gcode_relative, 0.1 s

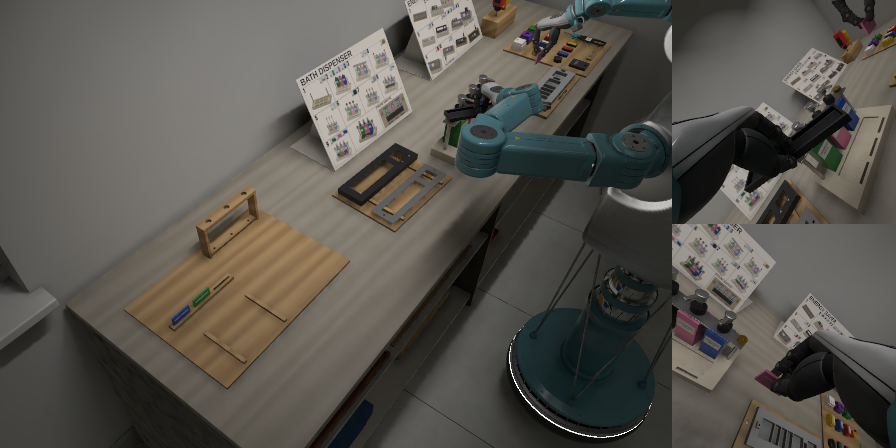R 622 -172 263, 3 1 -100, 98 20 3, 0, tips 15 38 125, 25 53 126, 6 55 125. L 520 167 227, 35 -7 -93, -92 18 -36, 0, tips 15 -39 124, 25 -53 126, 6 -55 125. Base. Camera -349 1258 1139, 58 -39 -72, -56 -83 1

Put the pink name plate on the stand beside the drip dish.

T1 G91 G1 X0.0 Y0.0 Z0.0 A0.0 B0.0 C0.0 S0.0
M100 (base) -4.9 -14.5 -1.1
